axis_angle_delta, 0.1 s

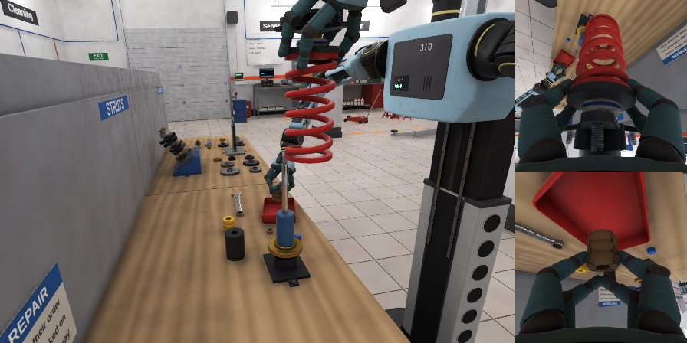R 424 -272 860, 46 42 -78, -67 74 0, 33, tips 18 -23 130, 19 27 131, -19 5 125, -19 -5 125. L 500 217 1292, 25 -47 -85, 88 48 -1, 66, tips 20 38 130, 19 -44 131, -19 -43 131, -19 43 131. Base. Camera 696 687 1264, -20 -93 -31, -97 22 -3

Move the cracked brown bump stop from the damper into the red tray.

right position: -0.1 -0.5 -2.7; rotation: -0.09 0.36 -0.93 0.4; gripper: 1.8; thumb: 0.0 3.8 -2.1; index: 0.1 -5.5 -4.1; middle: 0.0 -3.1 -2.6; ring: 0.0 3.1 -2.6
left position: -0.2 0.1 0.5; rotation: -0.27 -0.96 -0.03 0.1; gripper: 5.1; thumb: -0.1 -3.7 -1.1; index: 0.0 6.1 -2.7; middle: 0.0 6.0 -2.6; ring: 0.0 -6.0 -2.6
base: 0.0 0.0 0.0
